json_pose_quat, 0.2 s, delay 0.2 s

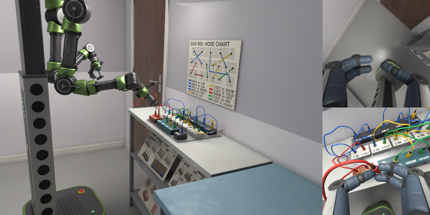R 498 -314 986, 68 -15 -71, -32 -94 -11, 1, tips 0 -10 129, 12 12 131, -12 3 128. L 359 341 1058, 11 33 -94, 48 -84 -24, 16, tips 0 17 130, 12 -16 131, -12 -16 130. Base. Camera -287 -1556 1334, 54 81 -24, 84 -55 3
{"right": {"position": [0.498, -0.314, 0.986], "rotation": [0.013, 0.909, -0.172, 0.379], "gripper": 0.001, "thumb": [0.000, -0.010, 0.129], "index": [0.012, 0.012, 0.131], "middle": [-0.012, 0.003, 0.128]}, "left": {"position": [0.359, 0.341, 1.058], "rotation": [0.149, -0.955, -0.239, -0.093], "gripper": 0.016, "thumb": [0.000, 0.017, 0.130], "index": [0.012, -0.016, 0.131], "middle": [-0.012, -0.016, 0.130]}, "base": [0.000, 0.000, 0.000]}

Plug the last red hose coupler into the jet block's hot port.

{"right": {"position": [0.497, -0.336, 0.932], "rotation": [-0.016, 0.871, -0.290, 0.396], "gripper": 0.000, "thumb": [0.000, -0.005, 0.127], "index": [0.012, 0.003, 0.126], "middle": [-0.012, 0.002, 0.128]}, "left": {"position": [0.358, 0.341, 1.058], "thumb": [0.000, 0.018, 0.130], "middle": [-0.012, -0.015, 0.131]}}
